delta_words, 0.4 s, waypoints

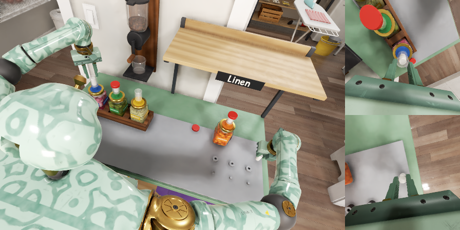R 510 750 434, 8 96 25, 96 -1 -27, 20. L -315 567 704, 1 100 0, -90 1 -44, 29. Base. Camera 802, 8 75 65, 99 -11 0

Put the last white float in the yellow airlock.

R left 12 up 23 away 1 cw 1 close 20 L left 10 up 12 away 3 ccw 2 B500500500
